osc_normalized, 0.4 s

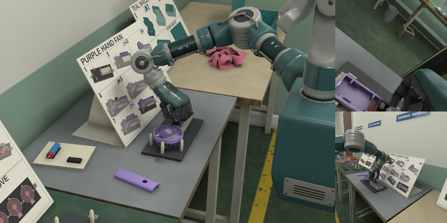R 477 -291 47, -2 2 -100, -100 -8 2, 2, tips 18 34 106, 18 57 108, 6 45 66, -10 42 59, -22 41 54. Base. Camera -3 941 783, 34 -82 -47, -92 -39 1

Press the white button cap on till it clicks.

[0.003, -0.002, -0.022, 0.000, 0.000, 0.000, 1.00, 0.000, 0.000, 0.000, 0.000, 0.000, 0.000, 0.000, 0.000, 0.000, 0.000, 0.000, 0.000, 0.000, 0.000, 0.000, 0.000, 0.000, 0.000]
